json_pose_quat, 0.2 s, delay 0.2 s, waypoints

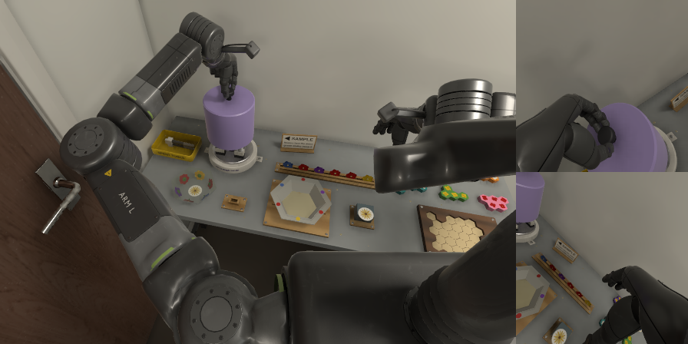R 403 -119 278, 0 0 -100, 100 0 0, 96, tips 15 -12 123, 21 106 124, 4 106 125, -13 107 122, -28 104 102. L 627 257 269, 0 0 -100, -98 20 0, 22, tips 14 -26 124, 23 -64 125, 5 -63 125, -10 -43 56, -22 -42 51. Base. Camera -50 188 741, 63 -2 -78, 0 -100 3
{"right": {"position": [0.403, -0.119, 0.278], "rotation": [0.001, -0.707, -0.707, 0.002], "gripper": 0.096, "thumb": [0.015, -0.012, 0.123], "index": [0.021, 0.106, 0.124], "middle": [0.004, 0.106, 0.125], "ring": [-0.013, 0.107, 0.122], "little": [-0.028, 0.104, 0.102]}, "left": {"position": [0.627, 0.257, 0.269], "rotation": [0.002, 0.633, -0.774, 0.001], "gripper": 0.022, "thumb": [0.014, -0.026, 0.124], "index": [0.023, -0.064, 0.125], "middle": [0.005, -0.063, 0.125], "ring": [-0.010, -0.043, 0.056], "little": [-0.022, -0.042, 0.051]}, "base": [0.000, 0.000, 0.000]}

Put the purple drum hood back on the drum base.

{"right": {"rotation": [0.000, -0.707, -0.707, 0.001]}, "left": {"position": [0.626, 0.256, 0.252], "gripper": 0.007, "thumb": [0.018, -0.056, 0.114], "index": [0.021, -0.047, 0.119], "middle": [0.005, -0.051, 0.120], "little": [-0.021, -0.041, 0.052]}}
